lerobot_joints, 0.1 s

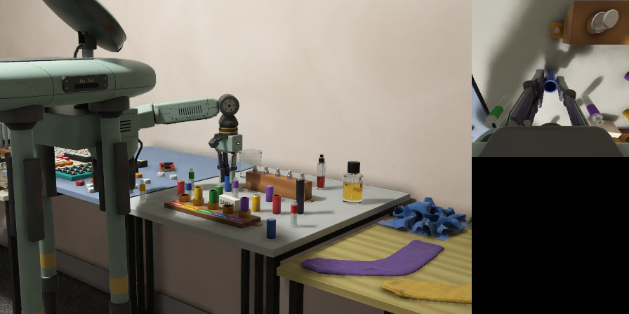R joints -51 102 81 97 77 97 137, 741 7 50, 0 0 -100, -9 -100 0, 23. Torso joints 618. Base. Camera -848 -1199 512, 79 58 -19, 60 -80 0
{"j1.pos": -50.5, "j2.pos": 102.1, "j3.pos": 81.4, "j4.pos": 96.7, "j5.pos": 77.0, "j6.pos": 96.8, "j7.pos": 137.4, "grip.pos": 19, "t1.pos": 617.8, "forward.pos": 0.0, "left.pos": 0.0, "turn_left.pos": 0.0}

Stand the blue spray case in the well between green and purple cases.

{"j1.pos": -50.5, "j2.pos": 102.3, "j3.pos": 81.2, "j4.pos": 96.5, "j5.pos": 76.8, "j6.pos": 97.0, "j7.pos": 137.5, "grip.pos": 1, "t1.pos": 617.8, "forward.pos": -0.2, "left.pos": 0.1, "turn_left.pos": 0.0}
